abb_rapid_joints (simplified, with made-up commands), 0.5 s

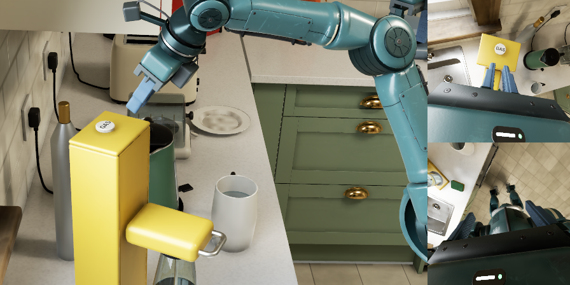R joints 160 6 -108 72 -22 106 -115, 288 10 1435, 0 0 -100, 0 -100 0, 110. L joints 147 -2 111 65 50 77 142, 488 514 1405, 47 18 -86, 35 -94 0, 17. Torso joints 478. Camera -255 1216 1924, 55 -67 -50, -74 -66 6
T_ROB_R: MoveAbsJ [160.0,6.1,-107.6,72.4,-21.7,106.0,-115.0], v10, fine, tool0;
T_ROB_R: g_MoveTo 110.0;
T_ROB_L: MoveAbsJ [146.7,-1.9,111.3,64.9,50.2,77.1,142.3], v10, fine, tool0;
T_ROB_L: g_MoveTo 16.5;
Set_torso [478.3];

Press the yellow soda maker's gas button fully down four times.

T_ROB_R: MoveAbsJ [160.0,6.0,-107.6,72.3,-21.7,106.0,-115.0], v10, fine, tool0;
T_ROB_L: MoveAbsJ [155.5,-10.2,109.5,80.8,47.3,77.1,135.6], v200, fine, tool0;
T_ROB_L: g_MoveTo 83.5;
